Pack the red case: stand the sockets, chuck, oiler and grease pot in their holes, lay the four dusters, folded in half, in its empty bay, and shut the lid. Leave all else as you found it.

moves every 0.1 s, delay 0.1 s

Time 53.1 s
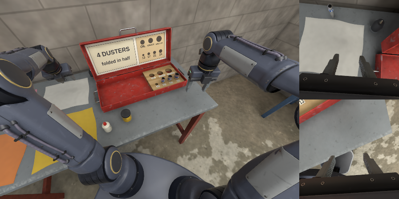C552 R556605347500600500600500506069e576538272 L383615375481590540591500542050e431536287

L460504522503492502500
L464506526502494502500
L468508529501496501500
L471510534502497501500
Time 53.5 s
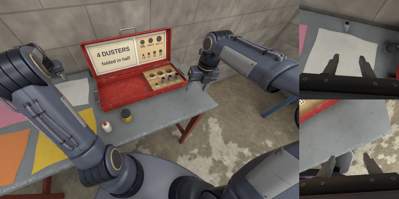C552 R556605347500600500600500506069e576538272 L364617385475588540585500553050e427544303

L474511536502497501500
L476514535502497501500
L478519533
L483525525501499501500
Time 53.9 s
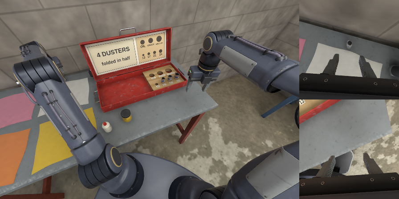C552 R556605347500600500600500506069e576538271 L352623400472587540582500557050e420559319

L488528517
L493525511
L496518506
L498508502
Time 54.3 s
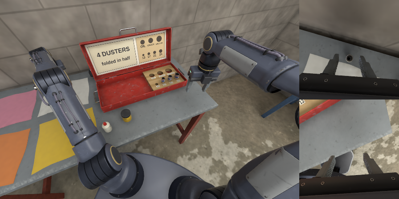C552 R556605347500600500600500506069e577538271 L346635409471587540582500558050e415574327

L499502500
hold
hold
hold
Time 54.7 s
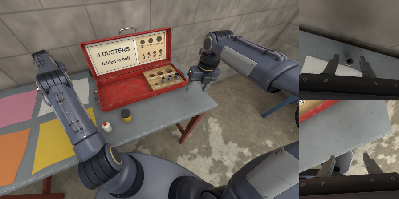C552 R556605347500600500600500506069e577538271 L345638410471587541582500558050e414576328

hold
L502498498
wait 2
L501498499
hold
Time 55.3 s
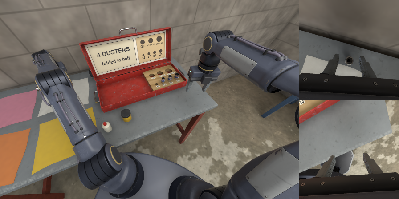C552 R556605347500600500600500506069e577538271 L345637410471587541582500558050e414575328

hold
L501499499500500500460
L501499499500500500460
L501499499500500500460
hold
L500499499501500500464
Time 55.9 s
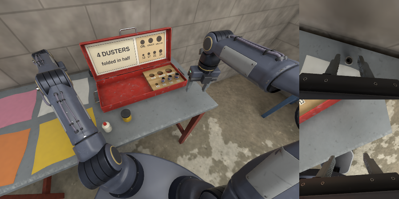C552 R556605347500600500600500506069e577538271 L346637410471587541582500558036e415576328

hold
hold
hold
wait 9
L502489496
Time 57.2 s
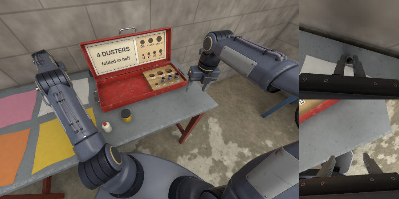C552 R556605347500600500600500506069e576538271 L346637410471587541582500558018e414575328

L505477493
L510466487
L515463479500501500500
L519471470500503500500
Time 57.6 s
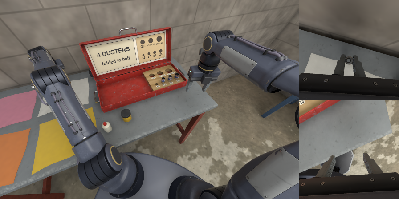C552 R556605347500600500600500506069e577538271 L348630407471586541582500558018e417569325

L523482464499504500500
L527487461500504500500
L528490462500504500500
L531491463499505500500
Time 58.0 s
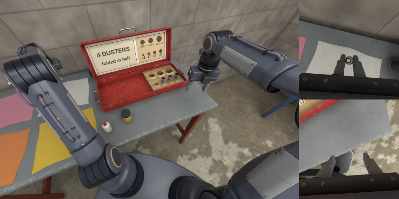C552 R556605347500600500600500506069e576538271 L357620393473586543585500553018e423551311

L534492467499505500500
L539493471500507499500
L542494475500509499500
L543495480499510500500
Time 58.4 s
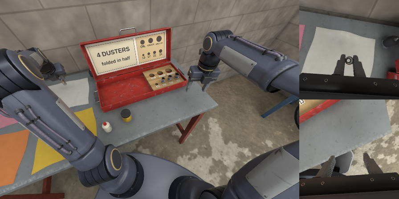C552 R556605347500600500600500506069e576538272 L372617379477586545589500546018e429539293

L546496484499510500500
L547497487500510500500
L547497488500510500500
L548497488500510499500
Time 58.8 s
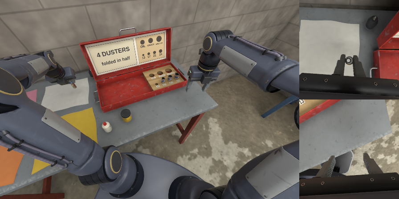C552 R556605347500600500600500506069e576538272 L389616373482587547594501534018e432535279

L547497489500509499500
L549498490500510500500
L549498491500510500500
L549498494500510499500
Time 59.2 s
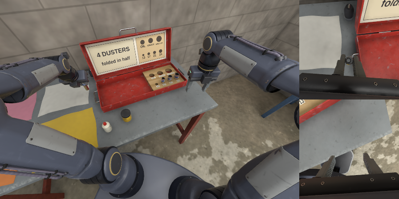C552 R556605347500600500600500506069e576538272 L412615368491586549598501518018e432534268

L548498496500510499500
L548498498500510500500
L549498501500510500500
L549499504499509500500
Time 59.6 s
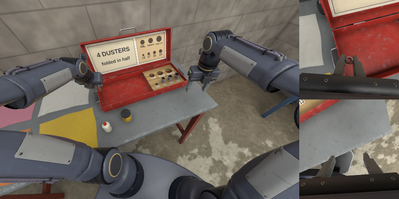C552 R556605347500600500600500506069e576538272 L433615366498586550600500503018e431534264

L546500506500507500500
L546499509500507500500
L547499511500507499500
L547499514500507499500
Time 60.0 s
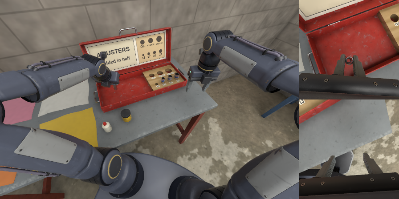C552 R556605347500600500600500506069e576538272 L454615369504587549600501491018e431534271

L546500516500506500500
L545500518501506500500
L545500519501506500500
L543500518500506499500
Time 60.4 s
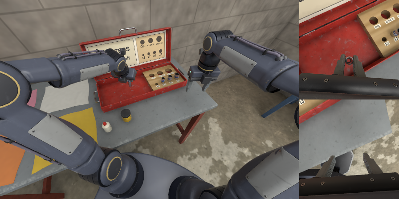C552 R556605347500600500600500506069e576538272 L474615377509587549598501481018e434535285

L544500518500507499500
L544500518501506500500
L544500518501506500500
L544500519500507500500
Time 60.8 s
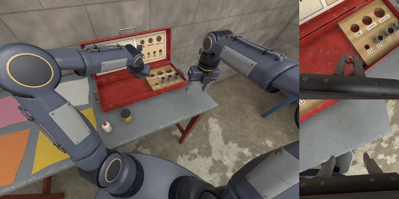C552 R556605347500600500600500506069e576538272 L491616384513587547596500473018e441537299

L542503518500506500500
L531513513501504500500
L519522507501503499500
L508524503
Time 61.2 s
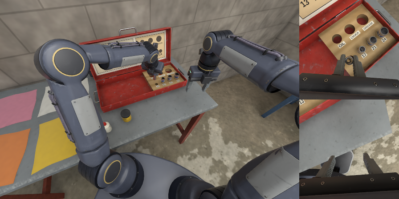C552 R556605347500600500600500506069e576538271 L510619393517587546593501464018e451541311

L501519500
L500511499
hold
hold
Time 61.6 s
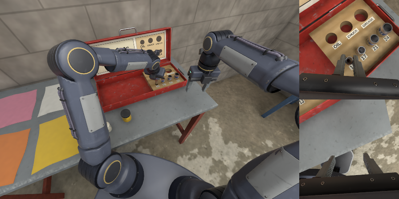C552 R556605347500600500600500506069e576538271 L513627394519587546593500463018e453544315

hold
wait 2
L499500497
L499500496
L499501497
